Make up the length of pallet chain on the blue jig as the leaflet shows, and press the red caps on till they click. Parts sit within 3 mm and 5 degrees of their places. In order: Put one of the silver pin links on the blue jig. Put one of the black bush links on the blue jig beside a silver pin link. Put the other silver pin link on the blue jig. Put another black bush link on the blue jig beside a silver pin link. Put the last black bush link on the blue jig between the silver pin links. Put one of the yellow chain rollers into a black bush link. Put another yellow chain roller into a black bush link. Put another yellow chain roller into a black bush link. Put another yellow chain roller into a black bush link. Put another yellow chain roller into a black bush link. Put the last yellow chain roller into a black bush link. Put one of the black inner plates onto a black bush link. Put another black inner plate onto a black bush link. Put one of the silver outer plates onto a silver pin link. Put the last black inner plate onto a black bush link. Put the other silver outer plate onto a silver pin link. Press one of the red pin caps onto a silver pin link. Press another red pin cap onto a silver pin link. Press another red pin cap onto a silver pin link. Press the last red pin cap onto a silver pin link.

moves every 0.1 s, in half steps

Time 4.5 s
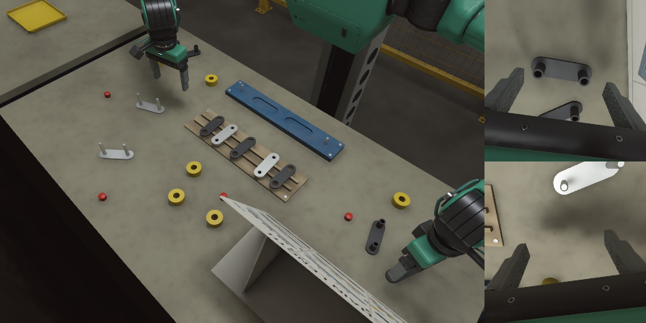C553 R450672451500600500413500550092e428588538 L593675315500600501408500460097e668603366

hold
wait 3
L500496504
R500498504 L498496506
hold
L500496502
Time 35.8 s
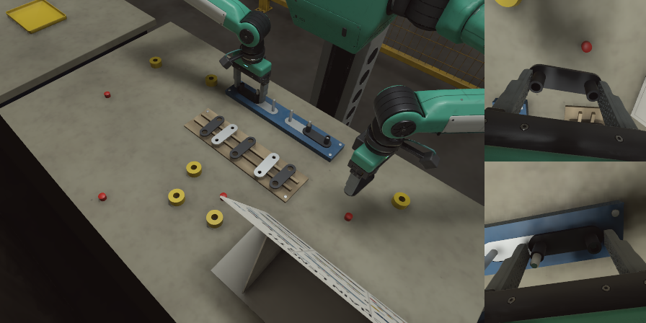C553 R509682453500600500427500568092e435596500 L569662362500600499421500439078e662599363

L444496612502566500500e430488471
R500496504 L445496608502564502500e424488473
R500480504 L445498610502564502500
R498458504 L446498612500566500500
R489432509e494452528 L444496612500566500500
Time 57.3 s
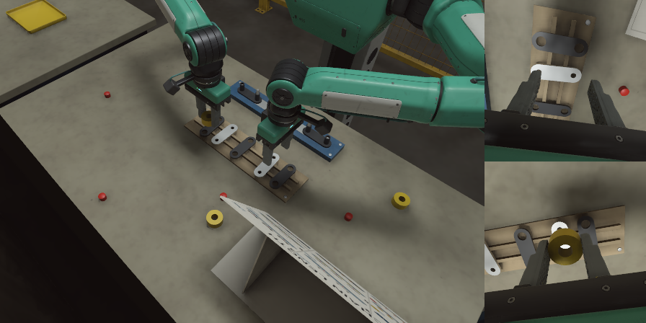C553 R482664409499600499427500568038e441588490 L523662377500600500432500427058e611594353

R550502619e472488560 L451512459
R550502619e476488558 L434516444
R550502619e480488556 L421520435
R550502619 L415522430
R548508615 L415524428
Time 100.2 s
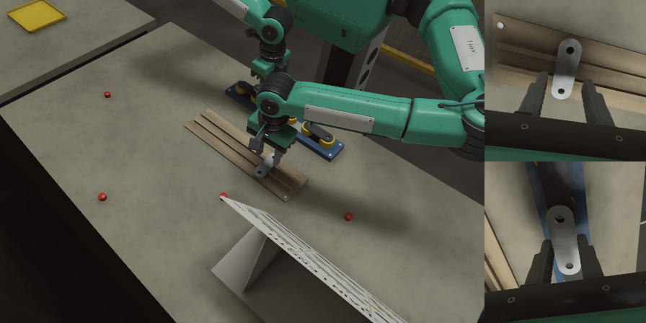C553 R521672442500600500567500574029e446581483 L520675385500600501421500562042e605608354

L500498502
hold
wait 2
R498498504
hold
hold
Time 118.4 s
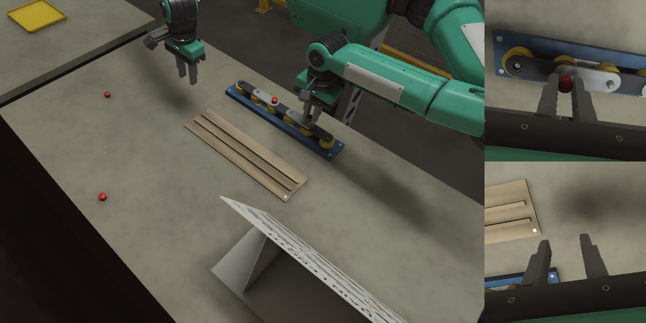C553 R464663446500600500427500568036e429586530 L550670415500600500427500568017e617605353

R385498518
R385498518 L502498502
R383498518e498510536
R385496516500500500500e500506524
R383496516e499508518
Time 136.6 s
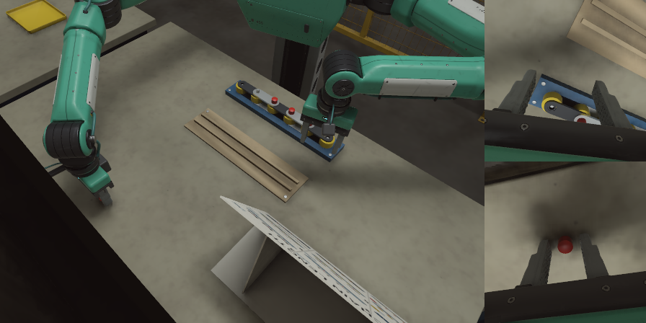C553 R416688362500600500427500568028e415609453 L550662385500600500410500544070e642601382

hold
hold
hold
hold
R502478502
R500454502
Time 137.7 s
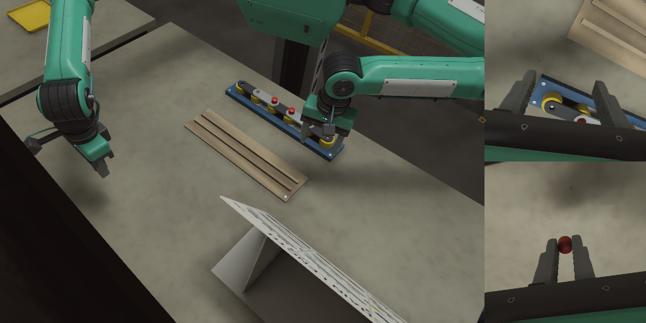C553 R421666366500600500427500568017e410594458 L550662385500600500410500544070e642601382

R583474576
R588492582
R592498582
R594500582500500500500
R592500582e491486517
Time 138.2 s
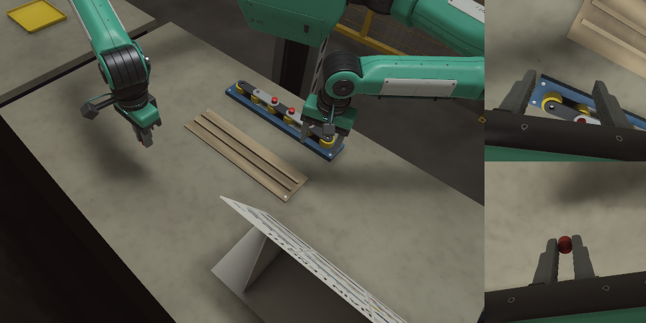C553 R446663388499600499427500568017e402589468 L550662385500600500410500544070e642601382

R594502584e495488510
R592500582e498486506
R592500580
R594502582
R594500582
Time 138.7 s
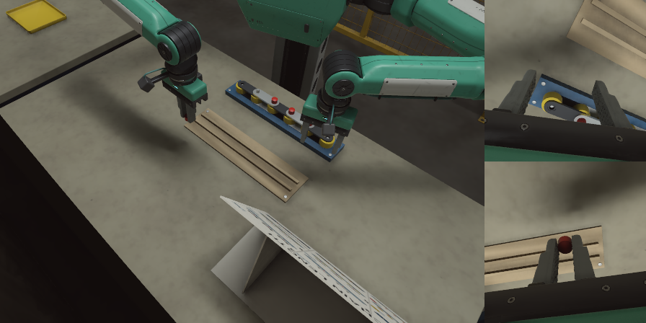C553 R470663409499600500427500568017e402585470 L550662385500600500410500544070e642601382

R590500580e515492481
R592500580e522488472
R594500582e528486466
R592500582
R592500582
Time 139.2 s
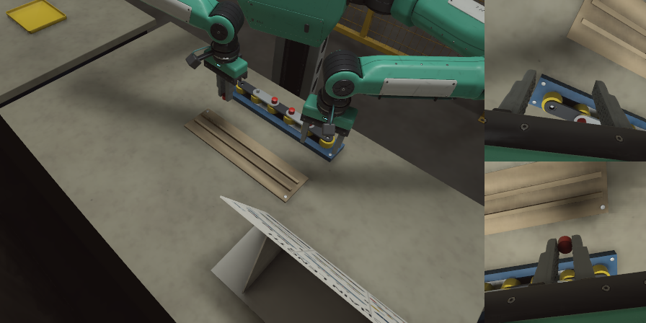C553 R494663430500600500427500569017e409581462 L550662385500600500410500544070e642601382

R590504580
R585508576e558496444
R575514567
R560520554
R541528537
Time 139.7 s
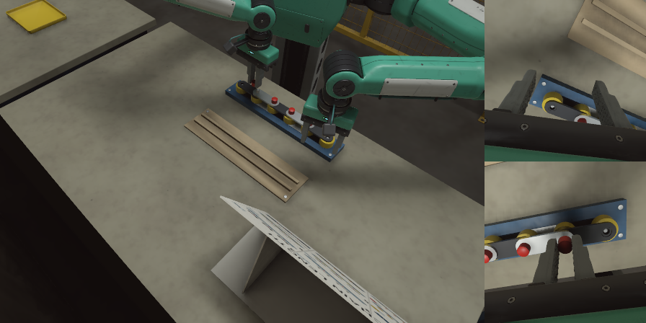C553 R513666447500600501427499568017e424581448 L550662385500600500410500544070e642601382

R524530524
R509520511498500498500
hold
hold
hold
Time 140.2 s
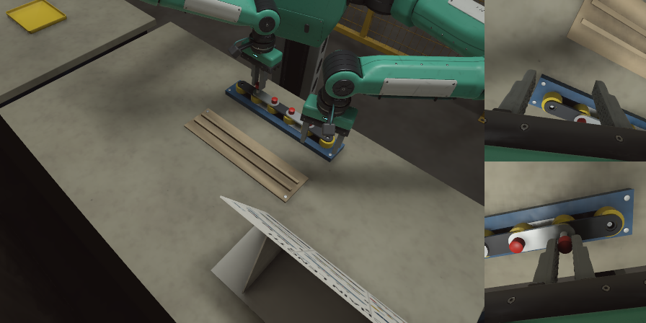C553 R515670448500600500427500568017e427584445 L550662385500600500410500544070e642601382

R498506500
R498512498
R500514500
R500512502
hold
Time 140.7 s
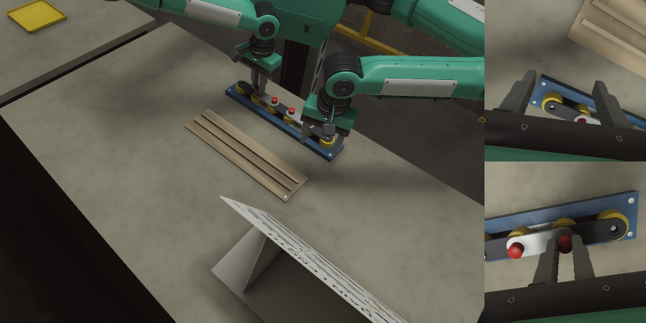C553 R515673448500600500427500568017e428586444 L550662385500600500410500544070e642601382

hold
hold
R498504502
R500510502
R500512502
R500510502
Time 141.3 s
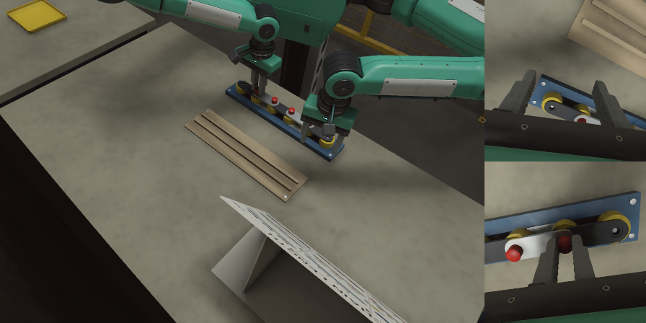C553 R515674448500600500427500568017e428588444 L550662385500600500410500544070e642601382

hold
R500510502
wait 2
R500506504500500500514 L508486493
R500504504 L519476483
R500498502 L536468467
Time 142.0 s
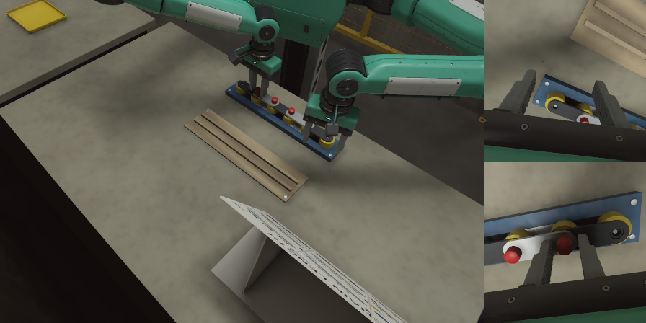C553 R515675448500600500427500568031e428588444 L552660384500600500410500544070e644601383

R500494502 L551466454
R500494502 L560468446
R500492502 L558476446
R498478502 L545490459
R490460503500500500539e491470515 L528500474
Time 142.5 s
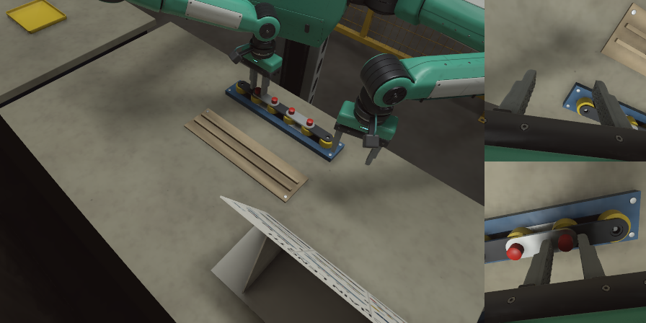C553 R516673448500600500427500568031e428587444 L566654371500600501410500544070e656600391

R464444504e461454541 L513502489
R434438507
R406448508
R392460507
R384470508
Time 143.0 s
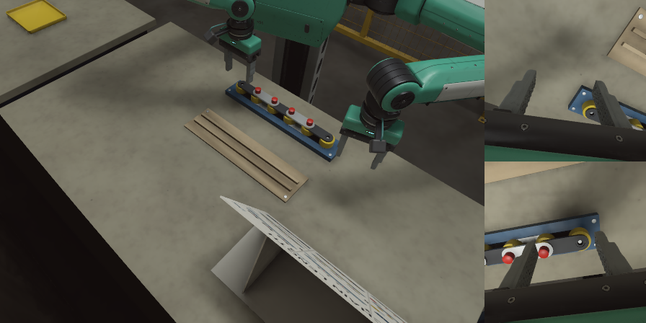C553 R498660448501600500427501568070e409578463 L567654369500600500410500544070e657600392

R384474508e411500630
R386478508e427504631
R386480508e437512633
R394486507e452518620
R410492504
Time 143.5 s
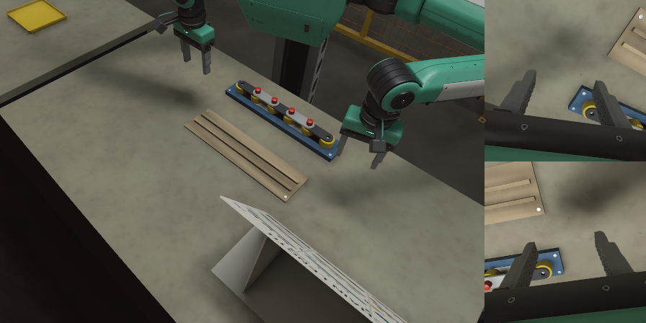C553 R468654450501600500427501568070e390580498 L567654369500600500410500544070e657600392

R432504503
R456512501
R478510502
hold
hold
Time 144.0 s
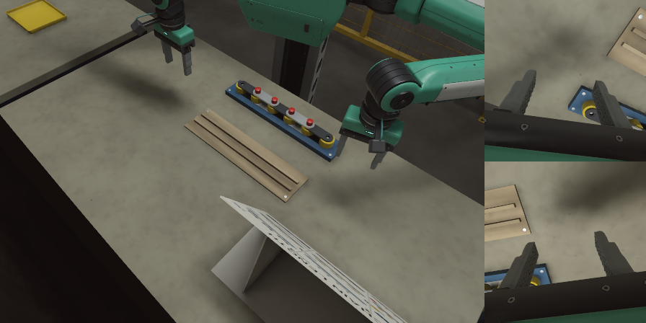C553 R457656450500600500427501568070e387584509 L567654369500600500410500544070e657600392

hold
hold
hold
hold
hold
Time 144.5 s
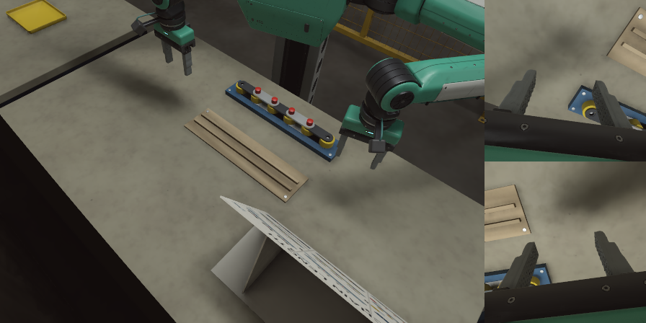C553 R457656450500600500427500568070e387584509 L567654369500600500410500544070e657600392

hold
hold
hold
hold
hold
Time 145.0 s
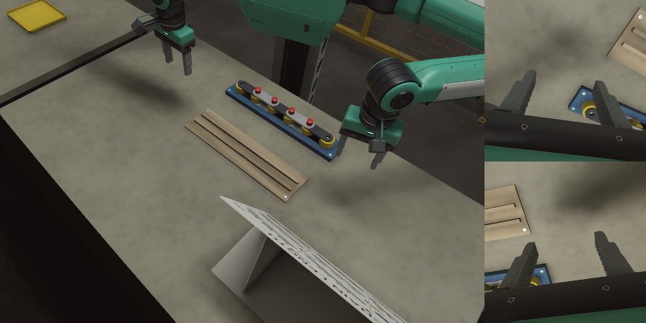C553 R457656450500600500427500568070e387584509 L567654369500600500410500544070e657600392

done
